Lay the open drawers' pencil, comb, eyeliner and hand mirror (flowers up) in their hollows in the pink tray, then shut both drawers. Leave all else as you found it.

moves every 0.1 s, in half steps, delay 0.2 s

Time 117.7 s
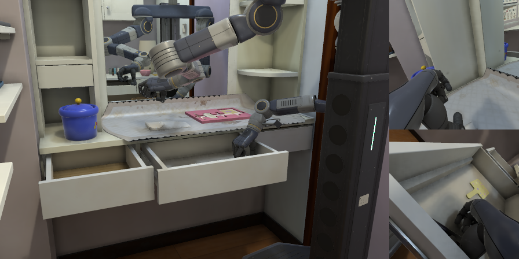C516 R550625576500600500420499440014t517526607i517567608m507543575r490540566l479539560e638562563 L452563598459581542591539514030t516484607i516423608m506456574r490460566l479461560e479518506

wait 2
R502500501
R502504501
R502506501
R503506500
R501506498
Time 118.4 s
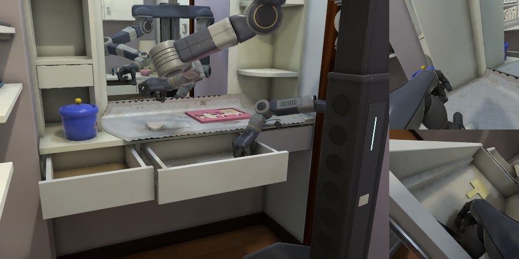C516 R549627576500600500420499440014t517526607i517567608m507543575r490540566l479539560e637562563 L452563598459581542591539514030t516484607i516423608m506456574r490460566l479461560e479518506

R501508498
R503506500
R503498500
hold
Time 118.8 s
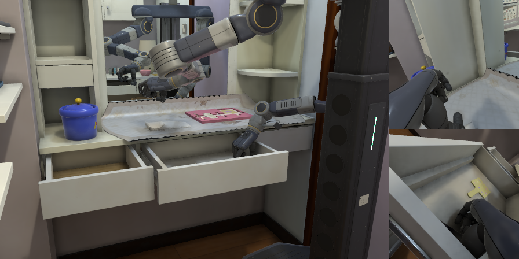C516 R549627576499600500420499440014t517526606i517567607m507543575r490540566l479539560e637562564 L452563598459581542591539514030t516484607i516423608m506456574r490460566l479461560e479518506

hold
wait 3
Rt500504500i500496501
Rt500505500
R503500500i500495500
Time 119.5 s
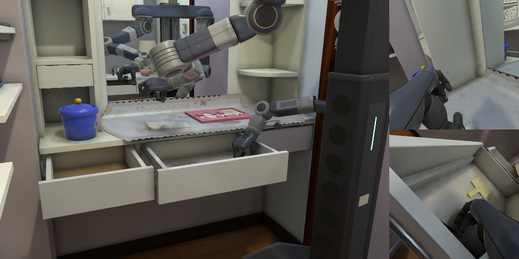C516 R549627576500600500420499440013t517527607i517566608m507543575r490540566l479539560e637562564 L452563598459581542591539514030t516484607i516423608m506456574r490460566l479461560e479518506

Ri501495500
Rt501502500i501495500
Ri501495500
Rt500503500i500495500
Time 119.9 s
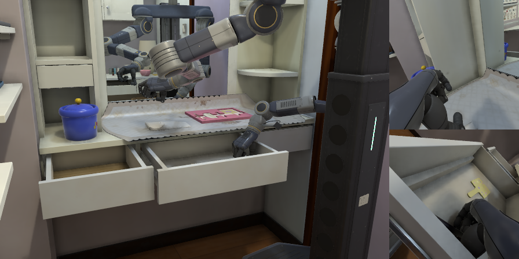C516 R549627576500600500420499440006t517531607i518561608m507543575r490540566l479539560e637562563 L452563598459581542591539514030t516484607i516423608m506456574r490460566l479461560e479518506

Rt500503500i500495500
Rt500500499i500499499m500500499
Rt501503497i501497497m500500498r500500498l500500498
Rt500506496i501494496m500500497r500500497l501500497
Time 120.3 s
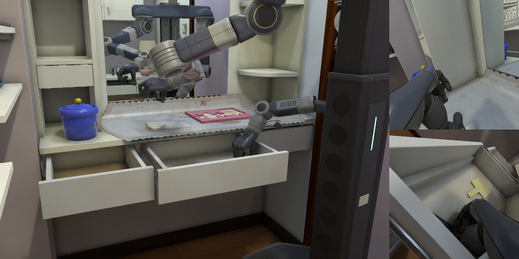C516 R550627576500600500420499440003t518532607i518557608m507543574r490540566l479539560e637562563 L452563598459581542591539514030t516484607i516423608m506456574r490460566l479461560e479518506

Rt500507497m500500497r500500497
Rt500507497i501493497m500500497r500500497l501501497
R501500498m500500497r500500497
Ri501492497m500500497r500500497l500500498
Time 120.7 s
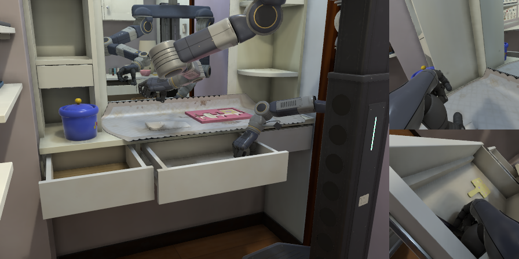C516 R550627576500600500420500440000t517534606i519556607m507543571r490540563l479539556e637562563 L452563598459581542591539514030t516484607i516423608m506456574r490460566l479461560e479518506

Rm500500497r500500497l500500498
hold
Rt501507497m500500497r500501497l500501498
hold
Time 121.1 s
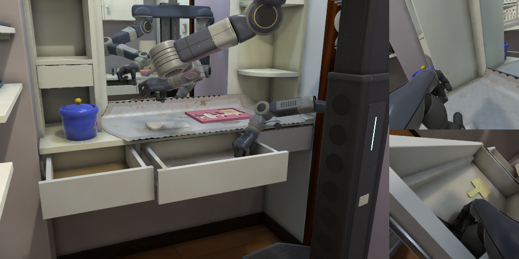C516 R549627576500600499420499440000t517534606i519556608m507543567r490540559l479540554e637562563 L452563598459581542591539514030t516484607i516423608m506456574r490460566l479461560e479518506

Rm500500497l500501498
Rm500501498r500501499
R503500500
R500490500
R497476497m500501499r499501499l500501499
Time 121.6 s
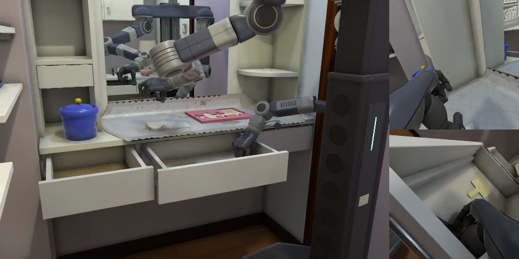C516 R549627576500600499420499440001t518534606i519556608m507544564r490541557l478541551e637562563 L452563598459581542591539514030t516484607i516423608m506456574r490460566l479461560e479518506

R495462496
R494454495
R491444495
R488434495
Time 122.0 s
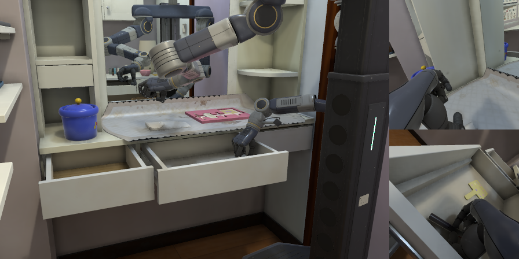C516 R548620575500600500420499440001t518534606i519556608m507545563r490542556l478542551e638562564 L452563598459581542591539514030t516484607i516423608m506456574r490460566l479461560e479518506

R487424494
R487420494
R487420494
R488422492
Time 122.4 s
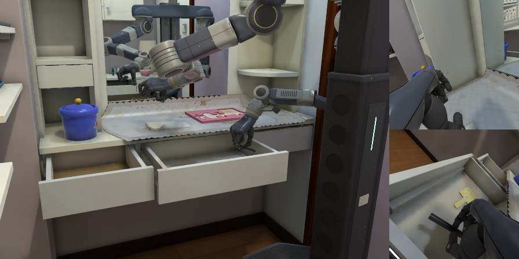C516 R545604574499600500420499440001t518534606i519556608m507545563r490542556l478542550e635562564 L452563598459581542591539514030t516484607i516423608m506456574r490460566l479461560e479518506

R488428492
R491438495
R495462496
hold
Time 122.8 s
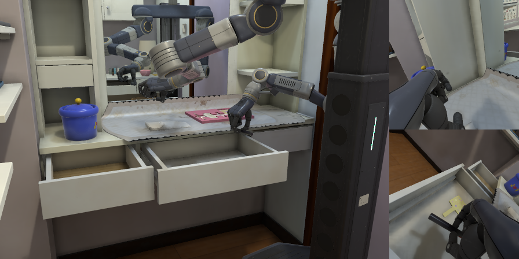C516 R543590573499600500420499440001t518534606i519556608m507545563r490542556l478542550e629562565 L452563598459581542591539514030t516484607i516423608m506456574r490460566l479461560e479518506

hold
hold
hold
R495490512508502506500
R489478525518504513500
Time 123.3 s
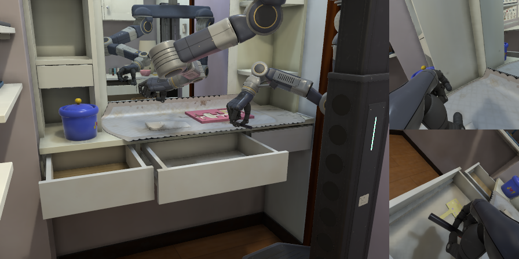C516 R542587572500600500420499440001t518534606i519556608m507545563r490542556l478542550e628562565 L452563598459581542591539514030t516484607i516423608m506456574r490460566l479461560e479518506

R484472534523504517500
R480468538526506519500
R478466541529506522500
R478466544532506522500
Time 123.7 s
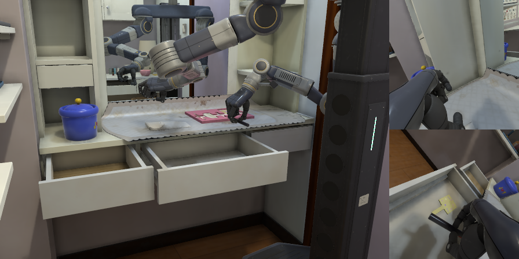C516 R538582579490599513418499443001t518534606i519556608m507545563r490542556l478542550e629562566 L452563598459581542591539514030t516484607i516423608m506456574r490460566l479461560e479518506

R476464556532508522500
R474464567529508522500i502492495r500501500
R475470581523510517500
R476478593515510510500
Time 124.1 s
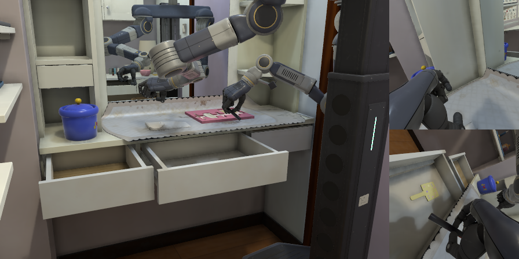C516 R531573593474589538415498447001t518534606i519556608m507545563r490542556l478542550e628562566 L452563598459581542591539514030t516484607i516423608m506456574r490460566l479461560e479518506

R481488602505510504500e446490514
R489498606494510498500
R498510601480510493500
R505518596470508492500
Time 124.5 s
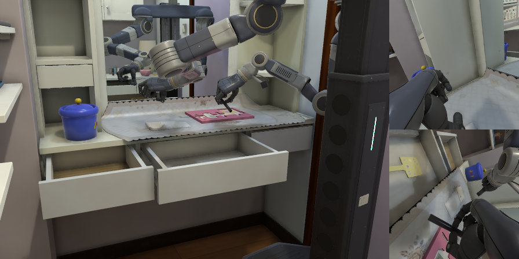C516 R527570613474586544412497453001t518534606i520556608m507545563r490543556l478542550e617560570 L452563598459581542591539514030t516484607i516423608m506456574r490460566l479461560e479518506

R507522585467506493500
R510522572468504491500
R511520562470504492500
R509520555474504494500
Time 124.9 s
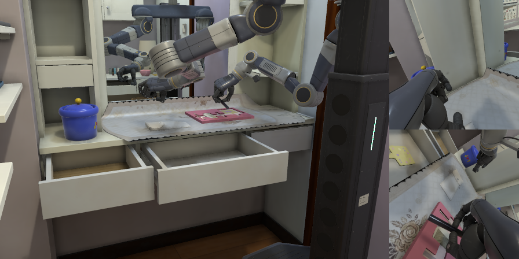C516 R527575633482595525409494459001t518534606i520556608m507545563r490543556l478542550e605553581 L452563598459581542591539514030t516484607i516423608m506456574r490460566l479461560e479518506

R505528549478504495500
R502532544484502497500
R498534533491500498500
R497532521
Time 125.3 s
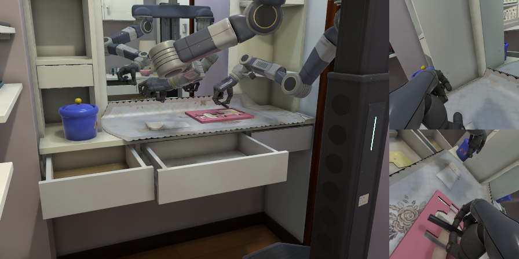C516 R528582644487599506408491463001t518534606i520556608m507545563r490543556l478542550e599546592 L452563598459581542591539514030t516484607i516423608m506456574r490460566l479461560e479518506

R498520509
hold
Rt502506497
hold
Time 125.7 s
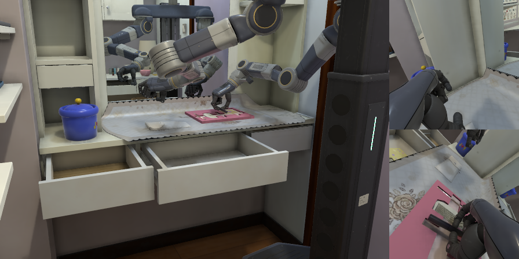C516 R527587648488599504408490463001t518534606i520556608m507545563r490543556l478542550e598544595 L452563598459581542591539514030t516484607i516423608m506456574r490460566l479461560e479518506

hold
R504502501500502500500
R506506502500504500500
R506508502
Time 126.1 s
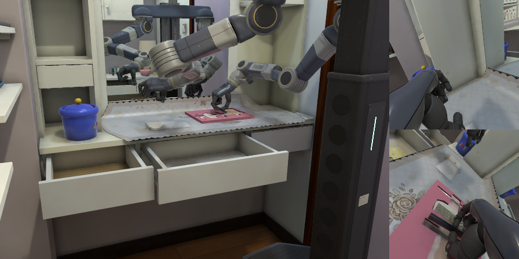C516 R527587648488599504408490463001t519534606i520556608m507545563r490543556l478542550e598544595 L452563598459581542591539514030t516484607i516423608m506456574r490460566l479461560e479518506

R506508502499502502500
R506508502499502502500
R504508501500502500500
R501508498500502500500
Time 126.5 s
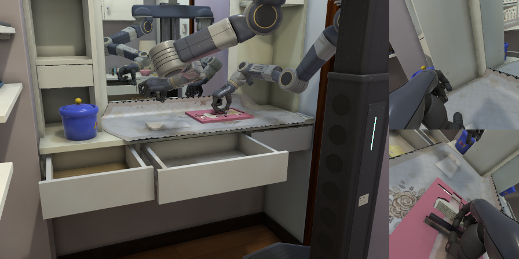C516 R528590649488599504407490465001t519534606i520556608m507545563r490543556l478542550e599544595 L452563598459581542591539514030t516484607i516423608m506456574r490460566l479461560e479518506

R498508499
R498508499
R501506498
R504504495
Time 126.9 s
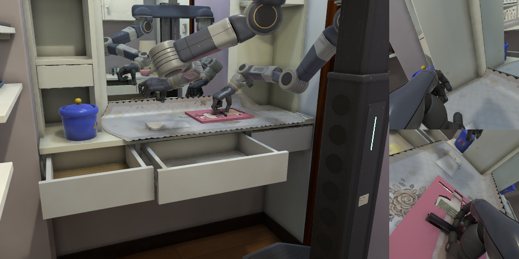C516 R528592649488599504406490466001t519534606i520556608m507545563r490543556l478542550e599544595 L452563598459581542591539514030t516484607i516423608m506456574r490460566l479461560e479518506

R504502495497500500500
R504502495494500498500
R503504497491500495500
R501504498488500495500
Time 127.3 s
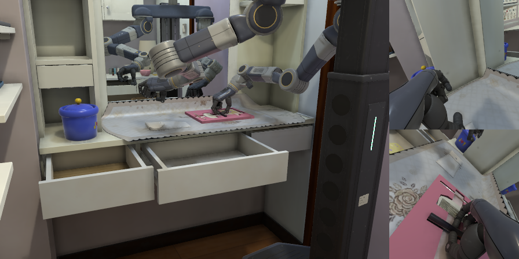C516 R528593648489599502406490467001t519534606i520556608m507545563r490543556l478542550e599544595 L452563598459581542591539514030t516484607i516423608m506456574r490460566l479461560e479518506

R503502500490500497500
R503500500494500498500
hold
R503500500
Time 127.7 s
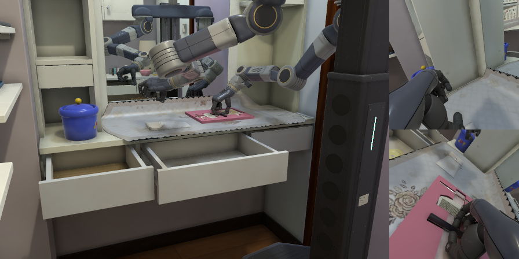C516 R528594648492600495406491467001t519534606i520556608m507545563r490543556l478542550e597541599 L452563598459581542591539514030t516484607i516423608m506456574r490460566l479461560e479518506

hold
hold
hold
hold
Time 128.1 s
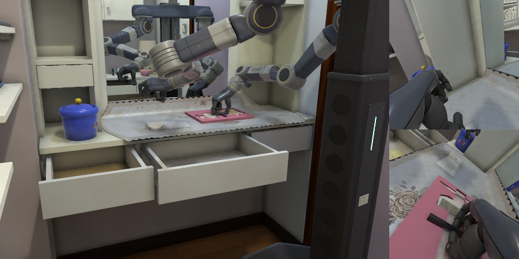C516 R528594648492600495406491467001t519534606i520556608m507545563r490543556l478542550e597541599 L452563598459581542591539514030t516484607i516423608m506456574r490460566l479461560e479518506

hold
R501498498t500503499i500495497
Rt500501500i500499500
R501496498t500499500i500501500
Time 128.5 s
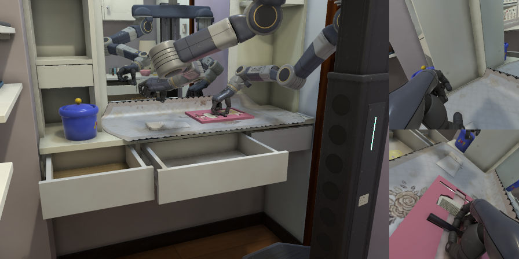C516 R528594648492600495406491467001t519534606i519556608m507545563r490543556l478542550e597541599 L452563598459581542591539514030t516484607i516423608m506456574r490460566l479461560e479518506

R503492500t500497501i500502500
R504478498t500496500i500503499
R504462498t500494500i500507499m500499502r500499502l500499501
R511446499502504501500t499497500i499506500m500499506r500497503l500499503
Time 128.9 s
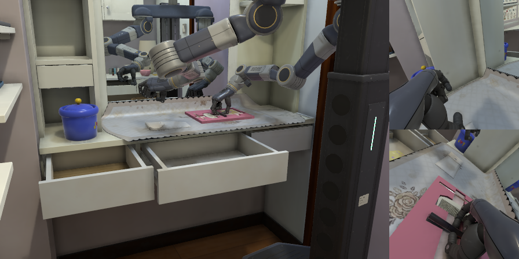C516 R528592648492600495406491467006t518531607i519558608m507545563r490543556l478542550e597541599 L452564598459581542591539514030t516484607i516423608m506456574r490460566l479461560e479518506

R520434501506510502500t499500500m500498507r500498506l501498506
R539430504509518505500m500499507r500500504l501499504e510522469
R553430506512526505500m499500506r500500503e516530463
R560438507512530505500r500500502l500500502
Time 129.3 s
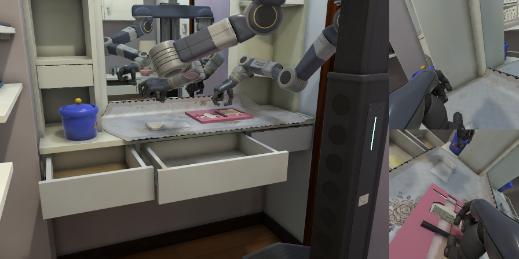C516 R532578649489599500404490474010t518529607i518564608m507543570r490541562l478540556e599545594 L452563598459581542591539514030t516484607i516423608m506456574r490460566l479461560e479517506

R561442505512532508500r500500502
R563446506512532510500m500500501r500500502
R562448508512532510500r500500502l500500502
R562448508512532510500i499500500r500500502
